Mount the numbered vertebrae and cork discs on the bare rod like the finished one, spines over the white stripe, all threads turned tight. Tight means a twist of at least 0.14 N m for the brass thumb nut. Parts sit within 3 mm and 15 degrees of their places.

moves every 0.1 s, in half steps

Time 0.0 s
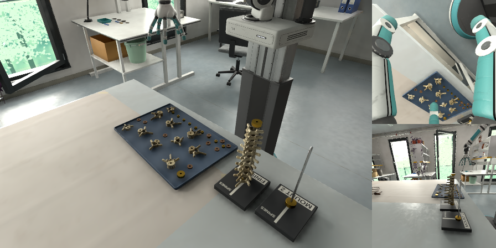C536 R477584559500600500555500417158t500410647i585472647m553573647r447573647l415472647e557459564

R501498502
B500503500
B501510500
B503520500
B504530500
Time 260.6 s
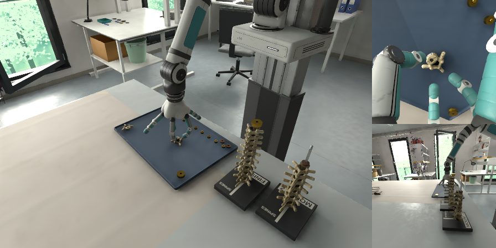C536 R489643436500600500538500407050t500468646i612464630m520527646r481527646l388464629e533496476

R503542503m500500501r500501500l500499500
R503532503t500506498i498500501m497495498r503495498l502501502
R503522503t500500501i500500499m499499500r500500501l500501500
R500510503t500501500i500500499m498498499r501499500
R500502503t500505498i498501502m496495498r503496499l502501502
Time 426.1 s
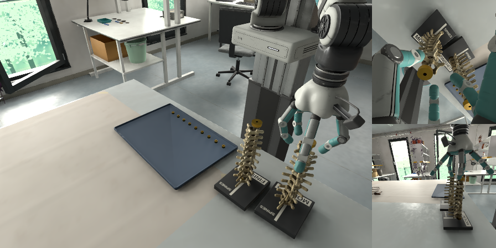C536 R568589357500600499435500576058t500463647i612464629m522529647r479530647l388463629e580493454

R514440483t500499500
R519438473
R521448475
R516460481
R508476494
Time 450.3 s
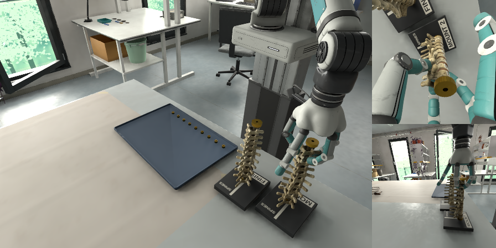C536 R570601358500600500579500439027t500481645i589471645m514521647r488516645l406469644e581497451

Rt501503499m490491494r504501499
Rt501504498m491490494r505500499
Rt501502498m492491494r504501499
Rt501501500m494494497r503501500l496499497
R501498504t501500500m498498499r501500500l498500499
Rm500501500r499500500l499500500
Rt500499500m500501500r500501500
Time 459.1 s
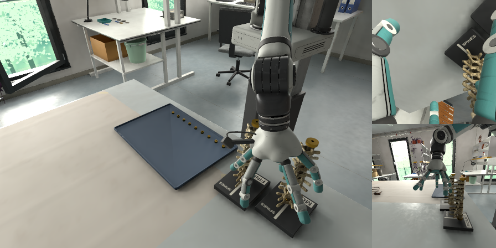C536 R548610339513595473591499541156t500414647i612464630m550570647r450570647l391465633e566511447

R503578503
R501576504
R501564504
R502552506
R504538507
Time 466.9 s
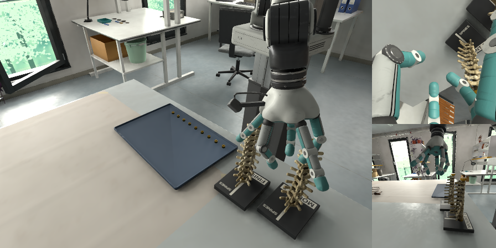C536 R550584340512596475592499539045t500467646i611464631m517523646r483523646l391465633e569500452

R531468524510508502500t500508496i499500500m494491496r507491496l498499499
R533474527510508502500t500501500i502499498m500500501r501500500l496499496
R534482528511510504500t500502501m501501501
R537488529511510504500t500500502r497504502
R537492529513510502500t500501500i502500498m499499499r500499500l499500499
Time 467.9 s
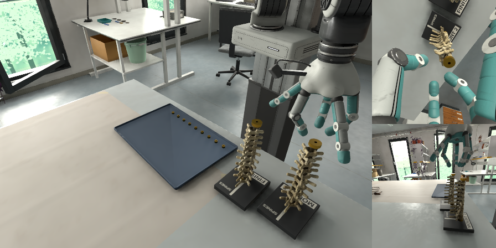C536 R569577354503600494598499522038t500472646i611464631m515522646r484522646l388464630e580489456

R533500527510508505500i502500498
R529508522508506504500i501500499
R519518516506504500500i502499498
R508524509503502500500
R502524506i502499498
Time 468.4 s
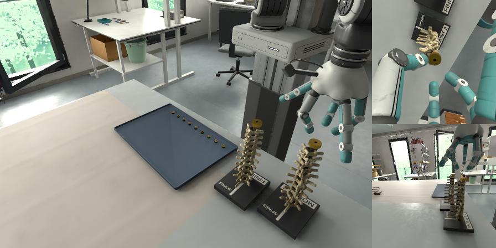C536 R575581358500600500599500517040t500472647i612464630m516522647r484523646l387464629e583489456

R501522504
hold
hold
hold
R501512504
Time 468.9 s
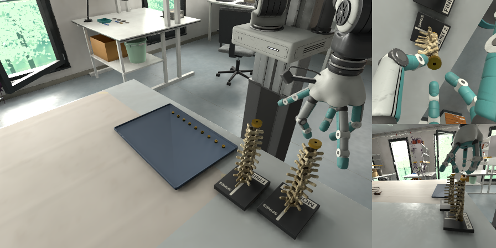C536 R575584358500600500599500517040t500472647i613463629m516522647r484523646l387464629e583490456

R501528504
R501534504
R500530503t500502500m499499500r501499500
R500516506t500505500m497496500r503496500
R500504506t500508500m495493500r505493500
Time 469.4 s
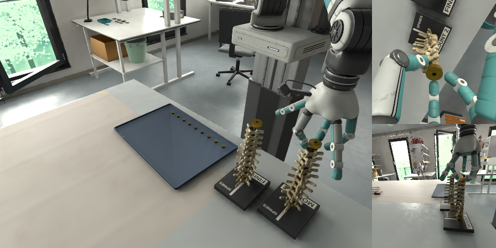C536 R575592359500600500599500517035t500475647i613463629m515521647r485521647l387464629e583492454

Rt500510500m494491500r506491500
Rt500503499i499500500m498497499r502498499
Rt500510495i497501502m495493495r505493495l504501504
Rt500517489i495502504m491488490r509487490l506502505
Rt500514492i494502505m492489493r508489493l506502505
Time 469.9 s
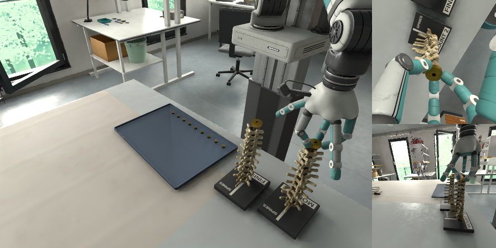C536 R575592359500600500599500517022t500481645i610464631m511515646r488516646l390464632e583492454

Rt500514492i494502505m492489493r508489493l506502505
Ri494502505l506502505
Ri494502505r508488493l506502505
Ri494502504l506502504
Ri494502504l506502504
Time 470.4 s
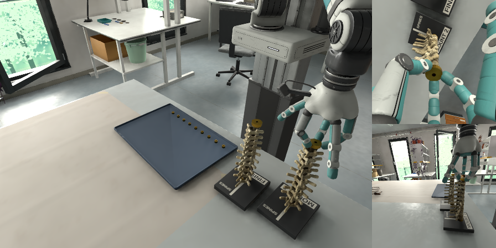C536 R575592359500600500599500517022t500482645i601467639m511515645r488516646l400468639e583492454

R501494502500502500500i494502504
R501496502500514500500i493502504l506502503
R500496503500530500500t500515491i493502504r509488492
R500494503498546501500t500517490i494502503m489487491r510486491l504501502
R500496503498560501500t500516491i495502503m489489492r508486492l505501502
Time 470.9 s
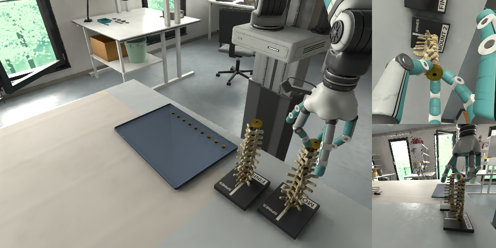C536 R575592358500600500600500496021t500482645i593470643m513514646r491517645l406470643e583492454

R501496504500566500500t500513493m488491493r505487494l505501502
R501494504500566500500t500515491m485491491r504485492
R501496504500556500500t500517489m482491490r504482491l502501501
R503496503500544500500t500519487m479490488r504480489
R503496503499526498500m478492488r503479489
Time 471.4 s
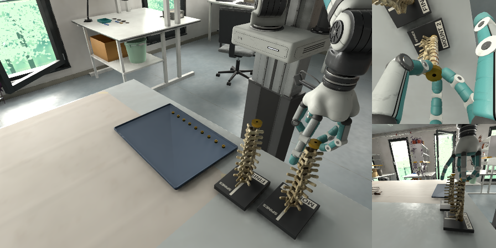C536 R574592359500600501584501445021t500483645i589471645m516510645r494519645l411471645e583492454

Rt501519488m479493490
Rt501519488m481496491r504478488
hold
Rt501516491m484496493r505480490
R498496501500492500500t500507496m494498497r502491496
R501496504500484500500t500499500m501500500r501500500
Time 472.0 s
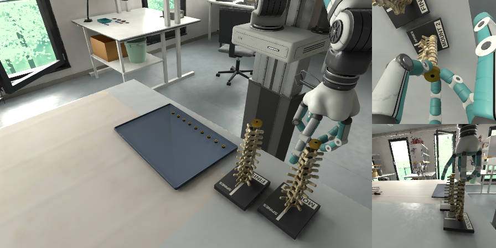C536 R575592359500600500584500445020t500483645i589471645m513510645r491519646l411471645e583492454

R501494504498482501500r500501500
R500494503498482501500t500499500m500500499
R500490503m500501499r499500499
R500484503500496500500t500499499m500502499r499501499
R500478503t500494500i506498497m503508500r495504500l494498497
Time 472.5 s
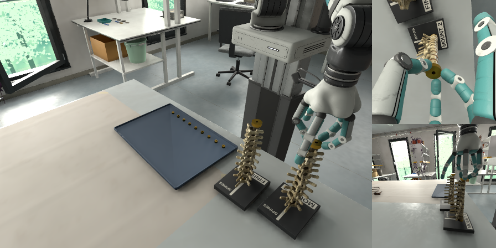C536 R575590359500600500589500453024t500481645i589471645m515511644r490520646l411471645e583491455

R501478504t500488501i513496492m505513502r492507501l487496493
R504478502500506500500t500485502i516495489m506515502r490508501l487496492
R504478499500512500500t500485502i516495489m506514502r491509501l487496492
R505480496500516500500t500489501i511496491m506511501r492508500l488496491
R505482496500516500500i508497494
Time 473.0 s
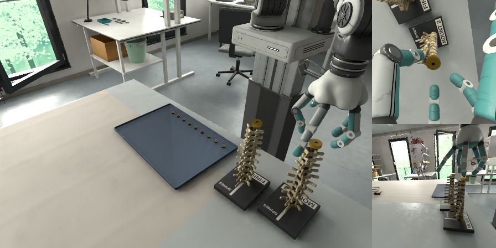C536 R575585358500600500585500447058t500462647i609465633m522529646r479530647l394466635e584490455

R505484496500516500500i503499497m502504500r497503500l493498494
R503486497500514500500i504499496m501502500
R502488499500512500500
R502490499500510500500
Ri502499498
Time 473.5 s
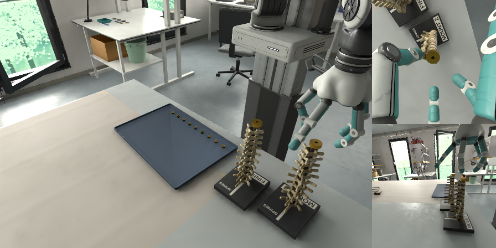C536 R576582356500600500577500436065t500459647i610465632m524533647r476533647l388464630e584491455

R503496503
hold
Ri504499496
R498498504
R491508502500494500500
R484520500500488500500
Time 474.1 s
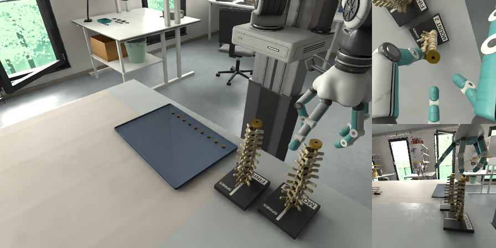C536 R575583356500600500578500438065t500459647i610465632m524533647r476533647l388464630e584491454

R483532501500486500500
R486538502500488500500
R491542502
R497544503
R501546504
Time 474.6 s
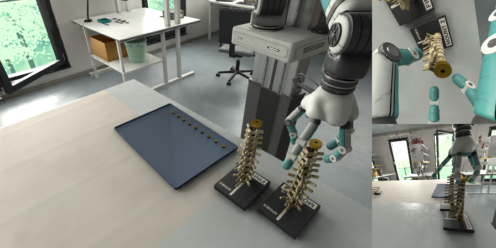C536 R572594356500600501583500444065t500459647i610465632m524533647r476533647l388464630e582496451

R501544504
R501546504
R501546504
R501542504
R501536504
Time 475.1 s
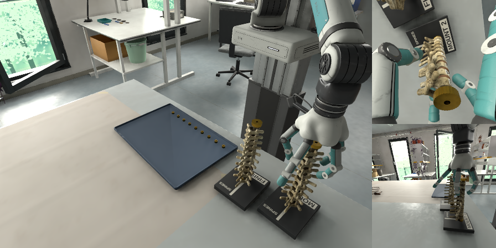C536 R572605356500600501583500444065t500459647i610465632m524533647r476533647l388464630e582501448

R500520503
R500506503
hold
Rt500501500i503499497m499499500r500499500
Rt500505500m497497500r502496500
Rt500508500m495494500r505494500
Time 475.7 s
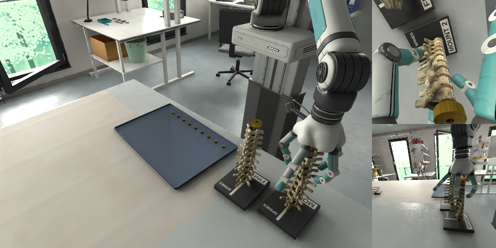C536 R572610356500600501583500444063t500461647i610464632m524532647r476532647l388464630e582503448

Rt500511500m494492500r506491500
Rt500511500m493490500r507491500
Rt500511500m493490500r507490500
Rt500504499i502499498m498497499r502497499
Rt500501500m499499500r501499500
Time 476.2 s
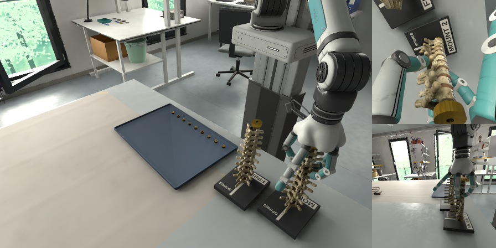C536 R572610356500600501583500444036t500475647i610464632m516521647r484521647l388464630e582503448

Rt500502500r501498500
Rt500503499m498497499r502498499
Rt500509496i499500500m495493497r505493497l504501503
Rt500512494i496501503m492490495r507491495l506502505
Rt500508496i494502505m494492496r504495497l506502505
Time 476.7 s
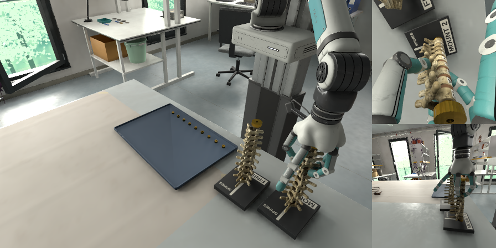C536 R572610356500600501583500444027t500479645i606466635m515521646r489515644l392465633e582503448

Rt500506497i495502504m494492496l506502505
R503498503498502501500i497501502r501499499l506502505
Rt500505498i498501501m495492496l506502504
R501496504499502498500l506502504
R501498504499504498500t500507497m495492496r502498499l507502504
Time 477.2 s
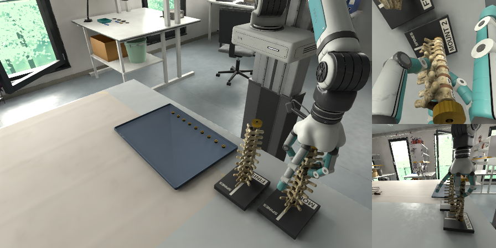C536 R572610356500600500582500443027t500479645i597469642m515520646r489515644l399468639e582502448

R501498504500504500500t500508496i503499498m494491495r503498499l507502504
Rl507502504
R501498504500502500500t500507497m494491496l507502504
R501498504500504500500
hold
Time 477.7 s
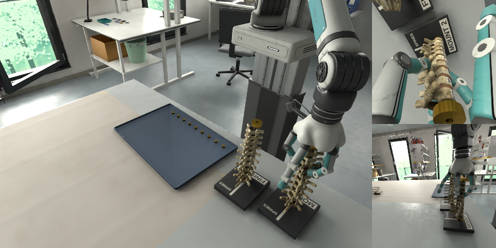C536 R572610356500600500581500441027t500479645i597468642m515520647r489515644l409470644e582502448

R501498504500502500500t500506498m494492496r501499500l502501501
R501498504500502500500t500505498m495493496r501500500
R501498504500504500500
Rt500504498m496494497r501501500
Rt500503498m496495497r500501500l501500500
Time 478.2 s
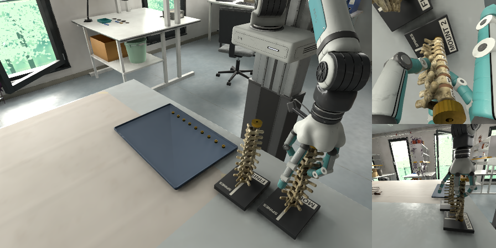C536 R572610356500600500579500439027t500479646i598468642m516520647r489515644l410471645e582502448

R502498506500504500500
Rt500502499m495494497l499500500
Rt500504499r501500500
R501498504500502500500t500505498m494493496r502498499l499500500
R501498504500504500500l501500500
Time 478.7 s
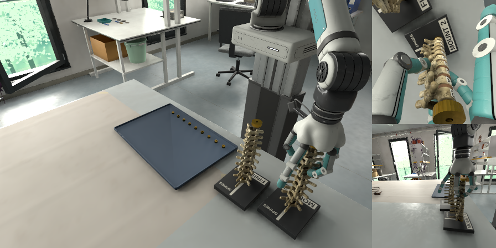C536 R572610356500600500578501438027t500479646i598468642m516520647r489516644l410471645e582502448

Rr501499499
R502498506499504498500t500504498
hold
R502498506500504500500
hold
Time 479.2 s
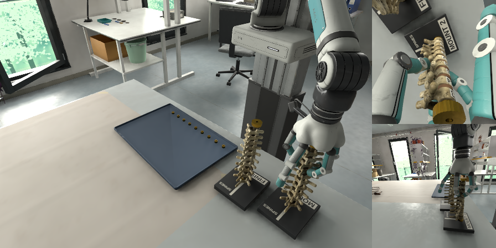C536 R572610356500600500576500436027t500479646i598468642m516520646r489516644l411471645e582502448

hold
R501498504500502500500
Rm493493496
Rt501504498
Rt501504498
hold
R502498506500502500500
R502498506500504500500
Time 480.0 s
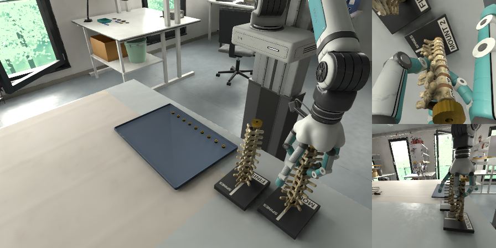C536 R572610356500600500576500435027t500479646i598468642m515520646r489516644l411471645e582502448

hold
R502498506500504500500
hold
R501498504499504498500
hold
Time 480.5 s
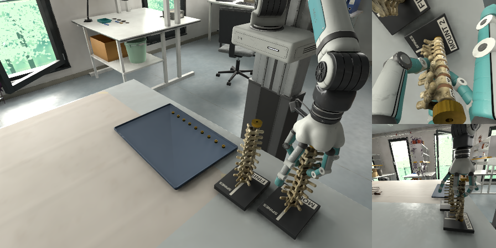C536 R572610356500600500574500433027t500479645i598468642m516520647r489516644l411471645e582502448

R502498506500504500500t501505498m492493495r501498499
Rt501505498
R502498506500504500500t501505498
Rt501505498
R502498506500504500500
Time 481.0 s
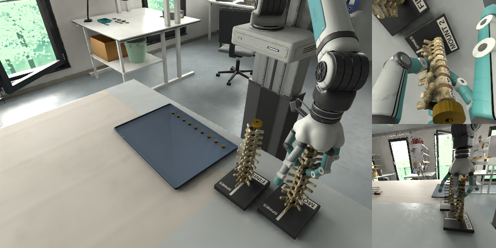C536 R572610356500600500573500432027t500479646i598468642m516520646r489515644l411471645e582502448

R502498506500506500500
hold
Rt500506497m494493497
R502498506500504500500
hold
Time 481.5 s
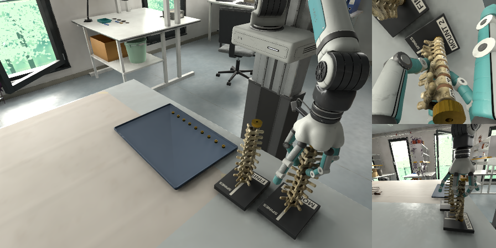C536 R572610356499600500571500430027t500479645i598468642m516520647r489515644l411471645e582502448

R502498506500504500500
hold
hold
R504498505500504500500m493494497r500499500
hold
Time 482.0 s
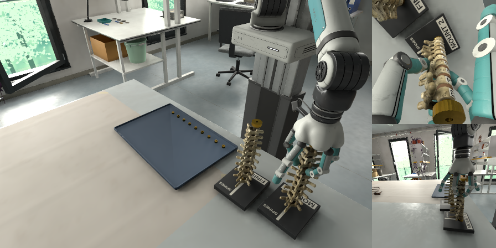C536 R572610356499600500570500428027t500479645i598468642m516520647r490515644l411471645e582502448

R502498506500504500500
hold
R504498505500504500500
R504498505500506500500t500505498m494494497
hold
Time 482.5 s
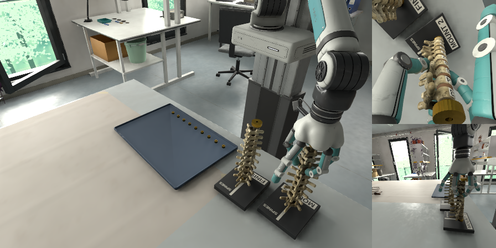C536 R572609356499600500568500426027t500479646i598468642m517520647r489515644l411471645e582502448

R502498506500504500500
Rt500505498
R502498506502504499500m494495497
Rt500504498r500500501l499500500
Ri503499498r500501501l498499499
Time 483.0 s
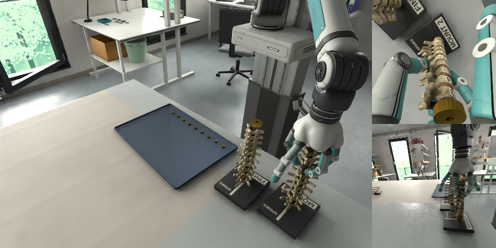C536 R572609356500600500566500425028t500479646i598468641m517520647r489515645l410471645e581502448

Ri504499497l497499499
Rt500503498m494496497r499501500l497499498
Rt500502499i504499497l496499498
R504498505t500497500m498501498r496505501l493498496
R503492503t500486501i510496492m504509499r491513502l486495491
R503474503t500480501m508514500r487518502l485495490
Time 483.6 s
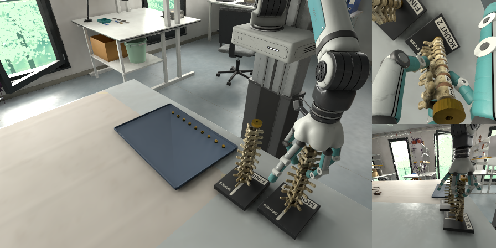C536 R572609356500600501566501425035t500475646i601468640m518521646r486519645l402468640e581502448

R503456503t500481500m508515500r489515501l486495489
R500444503t500489500l491497492
R498442501i504499497m503504500
R500440503i504499497m501501500
R500440503498502501500t500501500i506498495m499499500r501499500l499500499
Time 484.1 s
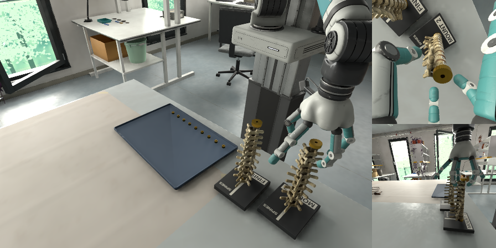C536 R572594356500600500566500425070t500457646i609464633m525535646r475534647l387463629e582496451

R503446503498510501500t500505500m497496500r503496500
R503452503500522500500
R506466500500546500500t500501500m499499500r501499500
R507478499500568500500t500506499i498501501m497495499r504495499l502501502
R512482498500584500500t500501500i501500500m500499500r500499500l500500501
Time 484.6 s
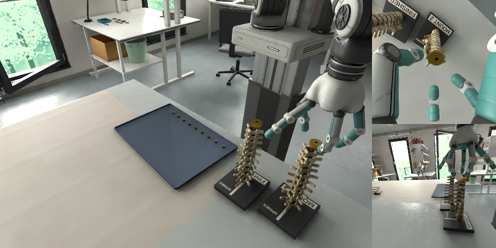C536 R573585356499600500538500407061t500461646i612463630m523532646r478531646l388464629e583493453

R512482498499590498500t500505499i499501501m497496499r503496499l502500502
R512482498499592498500t500498501i502499498m500501501r499502501l499500499
R512482498500592500500
R512482498500592500500l499500499
R512482498500592500500t500499500r499501500
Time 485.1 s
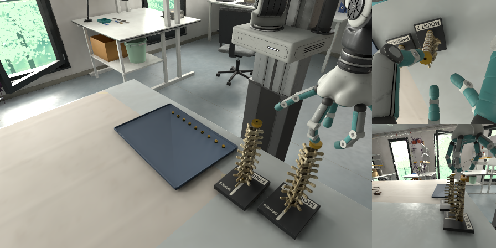C536 R576581354500600500447500415060t500462647i613463629m522531647r478531647l388464629e584493453

R512482498500592500500
R510482497500592500500
R512482498500592500500
R510482499498592501500
R510484499498588501500
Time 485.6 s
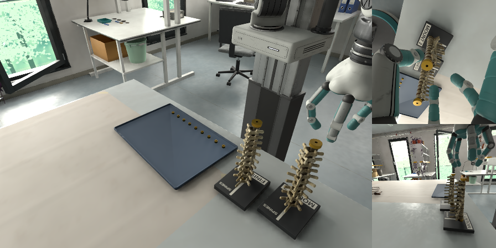C536 R579576352500600500401500486060t500462647i613463629m522531647r478531647l387464629e585494453

R510484499499580498500
R507488499499562498500
R506490500500544500500
R504494502500524500500
hold
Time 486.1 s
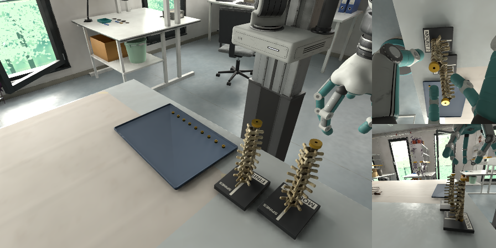C536 R581574351500600500404500529060t500462647i613463629m522531647r478531647l387464629e586494452

hold
hold
R479500502500496500500t500497500m502503500r498503500
R456506498500490500500t500493500m504506500r496505500
R441510495500488500500t500490500m506508500r494508500
R438510495500486500500t500489500m507509500r493509500
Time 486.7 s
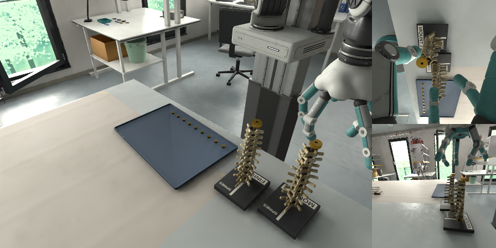C536 R571576350500600500402500522074t500454647i613463629m526536647r474536647l387464629e582497451

R437510493498486501500t500489500m507510500r493510500
R440514493498486501500t500489500m507510500r493510500
R446522495500488500500t500489500m508510500r493510500
R456530498500490500500t500489500m507510500r493510500
R470538499498494501500
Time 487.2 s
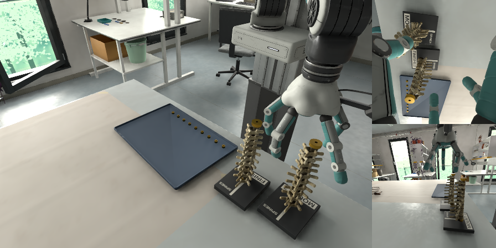C536 R556583348500600500401500511109t500438647i613463629m536551647r464550647l387464629e575505448

R486542502498496501500
R495544504
R498546504
R500542503
R501536504
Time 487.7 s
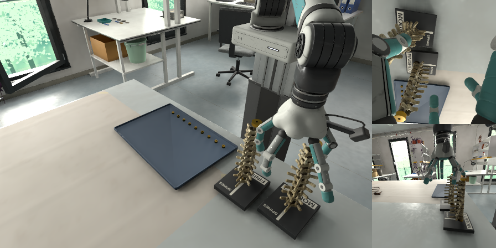C536 R555595347500600500400500510114t500435647i613463629m538553647r462553647l387464629e574510446

R501520504
hold
R501496504
hold
hold
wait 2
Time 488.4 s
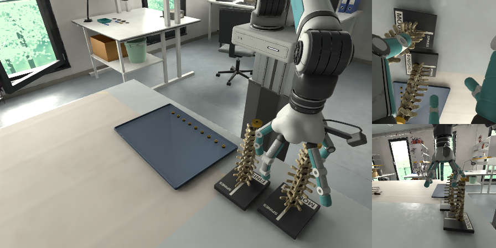C536 R555597347500600500400500510114t500435647i613463629m538553647r462553647l387464629e574510446

R501516504
R501536504
R501550504
R500552503
R501552504
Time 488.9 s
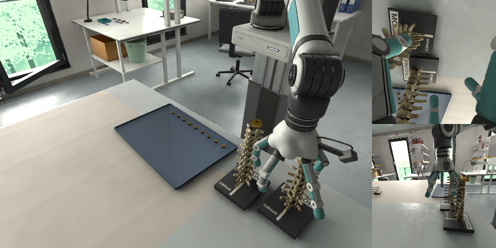C536 R555609347500600500400500510114t500435647i613463629m538553647r462553647l387464629e574515444

R501550504
R501546504
R501542504
R500532503
R500526506
